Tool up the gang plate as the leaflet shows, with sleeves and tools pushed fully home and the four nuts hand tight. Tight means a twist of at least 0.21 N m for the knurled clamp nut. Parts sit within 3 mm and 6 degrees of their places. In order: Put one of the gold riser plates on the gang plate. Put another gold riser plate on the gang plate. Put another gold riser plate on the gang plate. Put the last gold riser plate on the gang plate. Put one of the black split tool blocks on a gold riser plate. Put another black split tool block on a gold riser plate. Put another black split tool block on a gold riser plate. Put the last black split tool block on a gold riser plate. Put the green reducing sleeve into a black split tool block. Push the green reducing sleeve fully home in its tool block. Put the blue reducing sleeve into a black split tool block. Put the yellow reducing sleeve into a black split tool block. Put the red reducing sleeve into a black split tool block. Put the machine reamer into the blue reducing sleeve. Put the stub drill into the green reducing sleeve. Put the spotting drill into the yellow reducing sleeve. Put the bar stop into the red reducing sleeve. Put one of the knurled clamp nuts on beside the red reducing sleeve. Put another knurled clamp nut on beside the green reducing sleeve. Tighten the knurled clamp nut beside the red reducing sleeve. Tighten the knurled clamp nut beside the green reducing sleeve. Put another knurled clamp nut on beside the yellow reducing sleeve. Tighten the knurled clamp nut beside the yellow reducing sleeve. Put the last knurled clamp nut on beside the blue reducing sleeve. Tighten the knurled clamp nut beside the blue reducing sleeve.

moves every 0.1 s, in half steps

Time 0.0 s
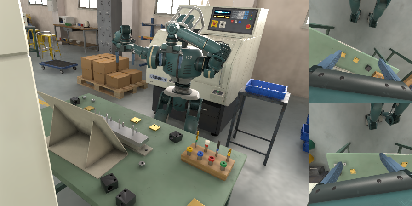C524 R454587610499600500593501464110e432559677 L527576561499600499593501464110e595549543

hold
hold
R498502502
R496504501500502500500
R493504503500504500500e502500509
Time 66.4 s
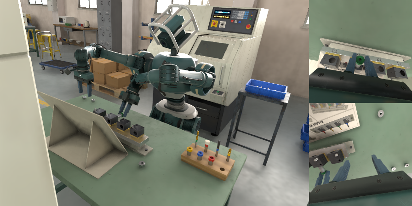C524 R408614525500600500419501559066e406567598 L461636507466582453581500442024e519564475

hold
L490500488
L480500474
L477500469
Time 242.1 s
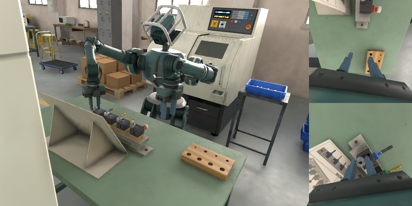C524 R425627507501600499583500555027e406554578 L519598441500600500571500571046e567566494

hold
R502502500500452498514e500502500
R502500500500402498509
R502500500500384500500
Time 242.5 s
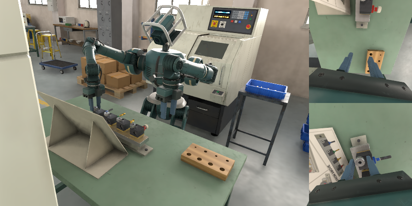C524 R425627507502600499549500587036e406555578 L519598441500600500571500571046e567566494

R500500500500384500500
R500500500500386500500
R500500500500384500500
R500500500500386500500
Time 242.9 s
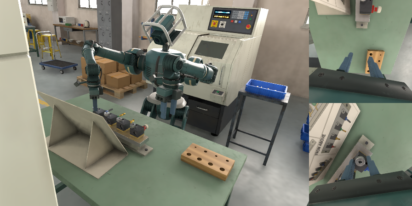C524 R425627508501600500464501593036e404560578 L519598441500600500571500571046e567566494

R500500498498386500500e496510501
R500500500498384500500
R500500500500384500500
R500500500500384500500
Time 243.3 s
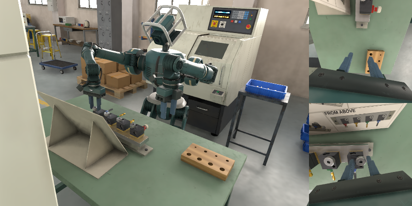C524 R425627507501600500405501532036e403563578 L519598441500600500571500571046e567566494

R500500500500386500500
R500500500500386500500e496510501
R500500500500386500500
R500500498500384498500
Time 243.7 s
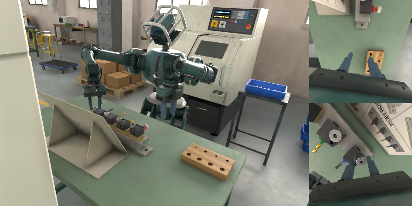C524 R425627508501600500410501457036e402566578 L519598441500600500571500571046e567566494

R500500498500386498500e498508500
R500502500498386500500
R502500500498384500500
R500500500500384500500
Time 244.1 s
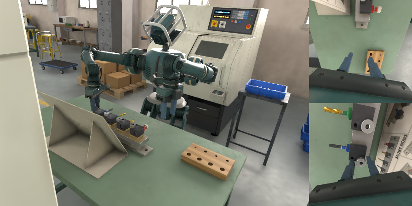C524 R425627507502600500486500401036e401568578 L519598441500600500571500571046e567566494

R500500500500384500500
R500500500500386500500e500502500
R500500500500386500500
R500500500500384500500
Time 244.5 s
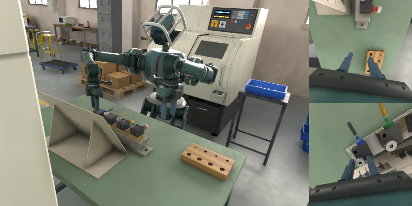C524 R425627507501600500559499419036e401570578 L519598441500600500571500571046e567566494

R500500500500386500500
R500500500498386500500
R500500500498392500464e498506502
R500500500500434500500
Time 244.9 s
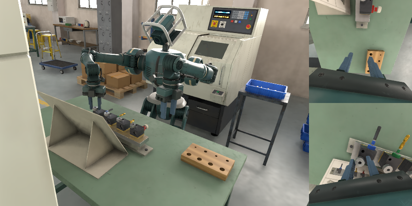C524 R425627508502600499600498497030e400572578 L519598441500600500571500571046e567566494

R500500500500486500500
R504500499500544500500
R504500499500592500500
R504500499500612500500e502490500
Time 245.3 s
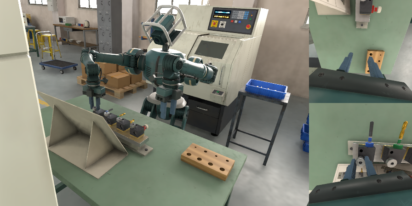C524 R424627508501600499590499456026e400572578 L519598441500600500571500571046e567566494

R504500499500616498500
R504500499500618498500
R504500499500618500500e504486499
R504500501500616498500
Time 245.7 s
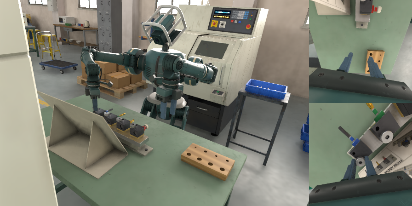C524 R425627507501600499524499403026e401569578 L519598441500600500571500571046e567566494

R502500500500616498500
R502500500502618498500
R502502500500616498500e504486499
R502502500500616500500
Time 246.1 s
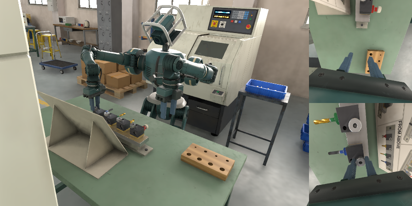C524 R425627507501600499440500420026e401567578 L519598441500600500571500571046e567566494

R502502500502616498500
R502502500500614498500
R502502502500614500500
R502502502502616498500e504486501
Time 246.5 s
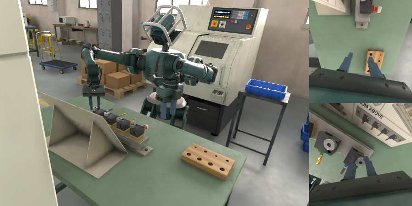C524 R425627507501600499400501495026e402565578 L519598441500600500571500571046e567566494

R502502502502616498500
R504502503500616500500
R504502503500614500500
R504502503502614498500e506484499
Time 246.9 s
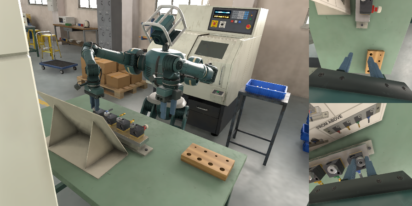C524 R425627507501600499433501574026e403562578 L519598441500600500571500571046e567566494

R502502502502616498500
R502502502500614498500
R502502502500614498500
R502502502500616498500e509482498
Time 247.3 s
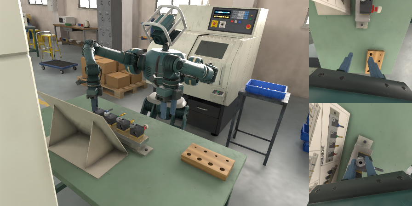C524 R425627507501600499514501599026e404559578 L519598441500600500571500571046e567566494

R502502502500616498500
R502502502500616500500
R502502502500608500500
R502502502500566500500
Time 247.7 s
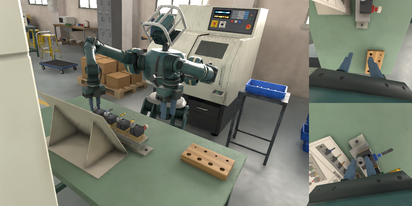C524 R425627507501600499581500559026e406555577 L519598441500600500571500571046e567566494

R502502502500522500500
hold
hold
R502502502500450498514
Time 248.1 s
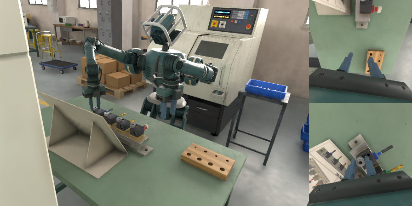C524 R425627507501600499581499559026e406555577 L519598441500600500571500571046e567566494

R502500502500402498510
R502500500500386500500
R500500498500384500500e496512499
R500500498500384500500
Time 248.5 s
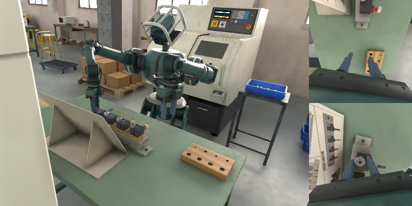C524 R425627507502600500518500598036e405558578 L519598441500600500571500571046e567566494

R500500500500386500500
R500500500498386500500
R500500500498386500500
R500500500500384500500e496510501
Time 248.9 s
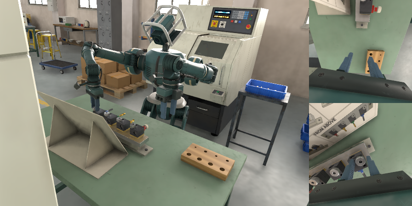C524 R425627508501600499428501569036e403562578 L519598441500600500571500571046e567566494

R500500500500384500500
R500500500500386500500
R500500500500386500500
R500500498500384500500
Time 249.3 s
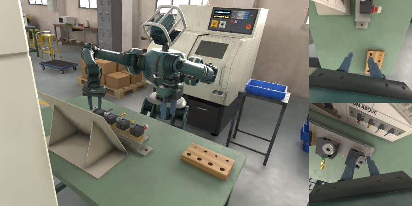C524 R425627507501600500401501489036e402565578 L519598441500600500571500571046e567566494

R500500500500384500500e498508500
R500500500498386498500
R500500500500386498500
R500502500500384500500
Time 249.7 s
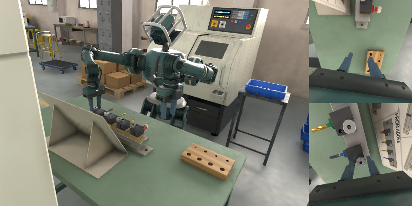C524 R425627507502600500445501416036e401567578 L519598441500600500571500571046e567566494

R500500498498384500500e498506500
R500500500498386500500
R500500500500386500500
R500500500500384500500
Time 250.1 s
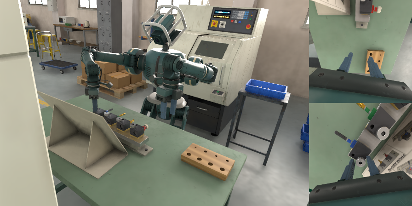C524 R425627507502600500529499404036e401569578 L519598441500600500571500571046e567566494

R502500500500386500500
R502500500500384500500e500502500
R500500498498384500500
R500500498498386500500
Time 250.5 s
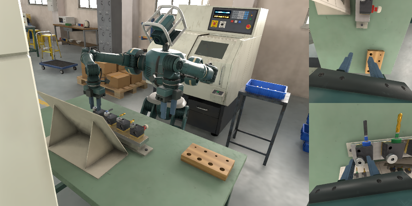C524 R425627507502600499588498452036e401571578 L519598441500600500571500571046e567566494

R500500500500394500464
R500500502500434500500
R500500500500486500500
R504500499500544500500
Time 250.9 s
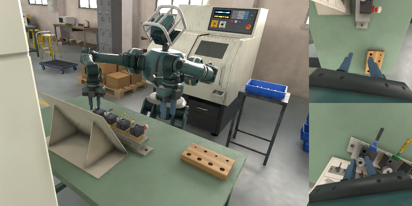C524 R424627508502600500600498494027e400572578 L519598441500600500571500571046e567566494

R504500501500592500500e502488500
R504502501500612500500
R504502501502616500500
R504502501502618500500
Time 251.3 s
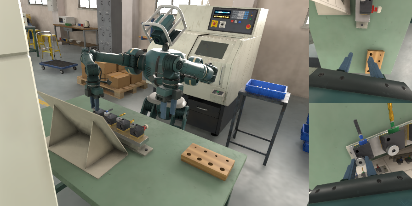C524 R424627507501600499563499422027e400571578 L519598441500600500571500571046e567566494

R504502501502618500500e504486499
R504502501502618500500
R504502501502616498500
R504502501502618498500
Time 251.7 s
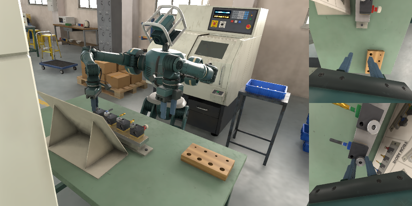C524 R424627507501600499481499402027e401569578 L519598441500600500571500571046e567566494

R504502501502618498500
R504502501502618498500e504486499
R504502501502616498500
R504502501502616498500
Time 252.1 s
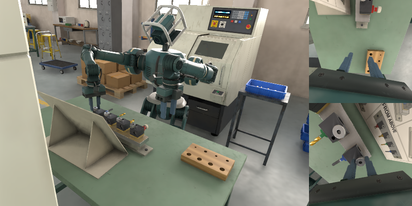C524 R424627507501600499418500443027e402566578 L519598441500600500571500571046e567566494

R504502501500618498500
R504502501500618498500e507484497
R504502501500618498500
R502502500500618498500
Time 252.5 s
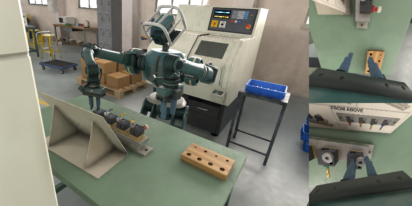C524 R425627507501600499407501537027e403563578 L519598441500600500571500571046e567566494

R502502500500618498500
R502502500500618498500
R502502502500616498500e506484499
R502502502500616498500
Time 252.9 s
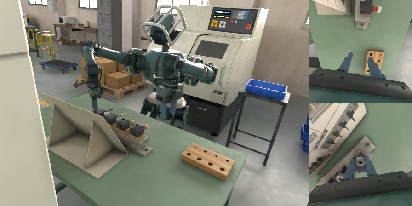C524 R425627507501600500460501592027e404561578 L519598441500600500571500571046e567566494

R502502502500614500500
R502502502500616500500
R502502502500616500500
R502502502500614500500e510478500
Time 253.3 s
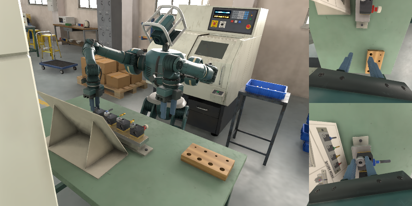C524 R425628507501600500555500584027e405558578 L519598441500600500571500571046e567566494

R502502502500606500500
R502502502500566500500
R502502502500524500500
hold
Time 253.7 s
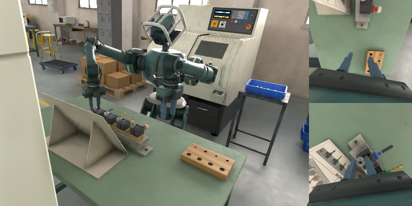C524 R425628507501600499584499555027e407555577 L519598441500600500571500571046e567566494

hold
R502502502500450500514
R502500502500400500509
R502500500500384500500
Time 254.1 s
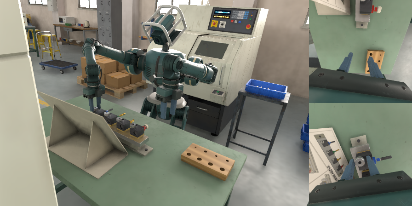C524 R425628507501600500549500587036e406557577 L519598441500600500571500571046e567566494

R500500500500384500500
R498500500500384500500
R500500500498384500500e494512501
R500500498498386498500
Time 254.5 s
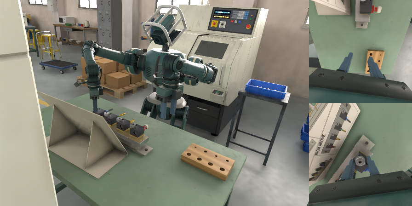C524 R425628507501600500475501597036e404560578 L519598441500600500571500571046e567566494

R500500500500384500500
R500500500500386500500
R500500500500384500500
R500500500500384500500e498506502
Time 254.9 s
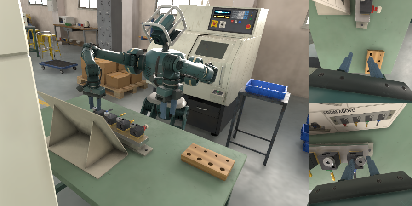C524 R425628508501600500405501532036e402564578 L519598441500600500571500571046e567566494

R500500498498386500500
R502500498498386500500
R500502500500386500500
R500500500500386500500
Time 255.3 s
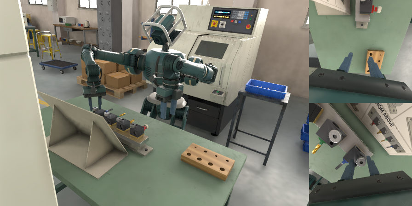C524 R425628507501600500415501448036e402566578 L519598441500600500571500571046e567566494

R500500500500384500500e498508500
R500500500500384500500
R500500500500386500500
R500500500500386500500
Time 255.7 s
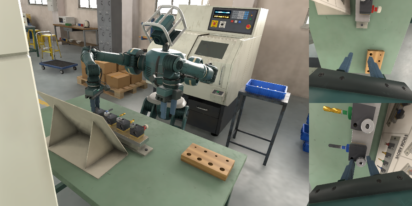C524 R425628507501600500486500401036e401569578 L519598441500600500571500571046e567566494

R500500500500386500500e498506502
R500500500500384500500
R500500500500384500500
R500500500500386500500
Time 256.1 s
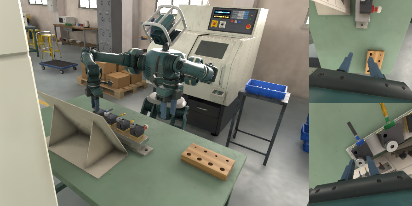C524 R425628508501600500567499426036e401571578 L519598441500600500571500571046e567566494

R500500500500386498500e500504498
R500500500500384500500
R502500498498392500464
R502500500500434500500
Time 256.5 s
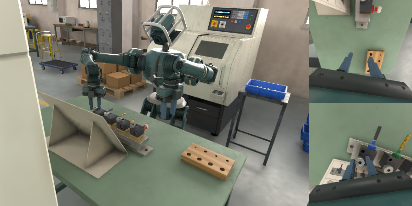C524 R424628507501600499600499497027e400572578 L519598441500600500571500571046e567566494

R502500500500486500500
R504502501500546500500
R504502501500592500500e502490498
R504502501500612500500
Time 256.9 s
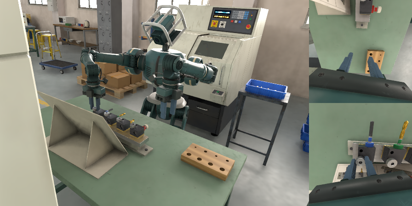C524 R424628507501600499590499456026e400572578 L519598441500600500571500571046e567566494

R504502501500616500500
R504502501502616498500
R504502501502618498500e504486499
R504502501500618500500
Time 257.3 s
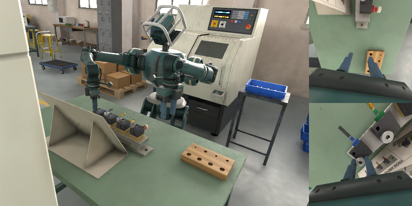C524 R424628507501600499535499406026e401570578 L519598441500600500571500571046e567566494

R504502501500618500500
R504502501502616498500
R504502501502616498500
R504502501500618498500e505486497
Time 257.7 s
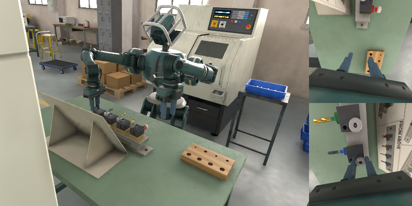C524 R424628507501600499441500419026e401568578 L519598441500600500571500571046e567566494

R504502501500618498500
R504502501502618498500
R504502501502618498500
R504502501500618498500
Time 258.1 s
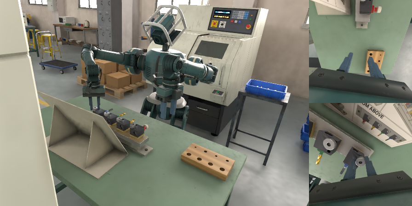C524 R424628507501600499400501494026e402566578 L519598441500600500571500571046e567566494

R504502501500618498500e504488499
R502502500500616498500
R502502500500618498500
R502502500500618498500e506484499
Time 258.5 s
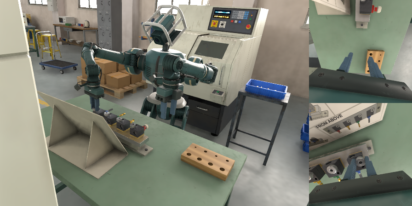C524 R425628507501600499424501565026e403563578 L519598441500600500571500571046e567566494

R502502502500618498500
R502502502500616500500
R502502502502618500500
R500502500502620498500
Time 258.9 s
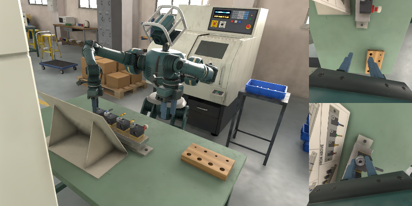C524 R425628507501600500512500599027e404560577 L520598441500600500571500571046e567566494

R496502501500618500500e508480500
R497502504500618500500
R499502504502612500500
R499500504502570500500
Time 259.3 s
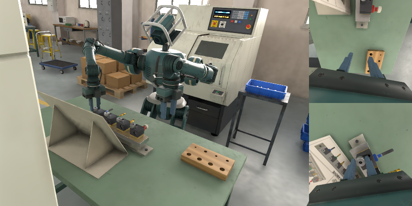C524 R425628507501600499580500560028e406556577 L519598441500600500571500571046e567566494

hold
hold
hold
R502500502500502500519
hold
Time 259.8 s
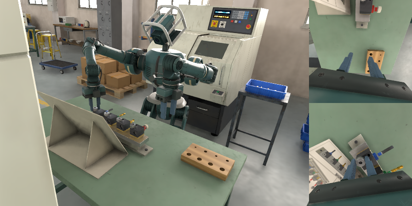C524 R425628507501600499583499556029e406556578 L519598441500600500571500571046e567566494

hold
hold
hold
hold
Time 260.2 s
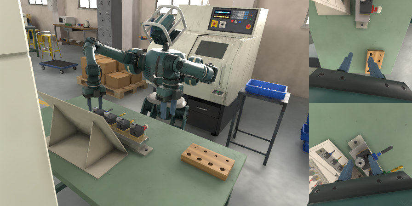C524 R425628508501600499583499556046e406555578 L519598441500600500571500571046e567566494

R500484498
R498456498
R498422500
R498394500502500500500
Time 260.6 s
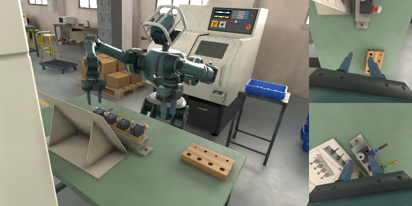C524 R425619507501600499583499556046e407552579 L519598441500600500571500571046e567566494

R498390500
R500410500
R498442500
R500476500500502502500
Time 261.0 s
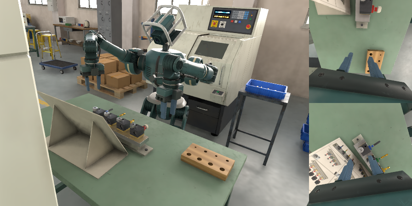C524 R424598508501600500583499556046e410546580 L519598441500600500571500571046e567566494

R500496500
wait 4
R500502500
hold
hold
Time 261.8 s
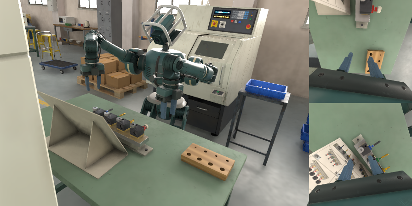C524 R424598508501600500583500555046e410545580 L519598441500600500571500571046e567566494

R498500500
hold
hold
hold
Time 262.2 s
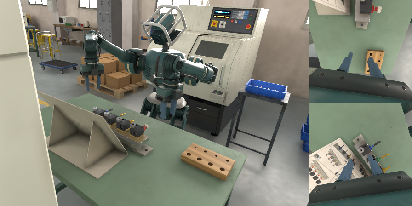C524 R424598508501600500583500555046e410545580 L519598441500600500571500571046e567566494

hold
hold
